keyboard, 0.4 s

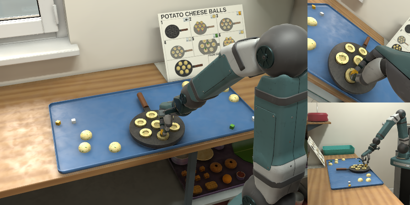R 40 715 873, -14 99 -4, -30 0 95, 2, tips 15 35 125, 16 60 125, 6 44 65. Base. Camera 775, 0 57 82, 100 -1 0

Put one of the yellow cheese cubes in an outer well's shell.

> d1 f5 x1
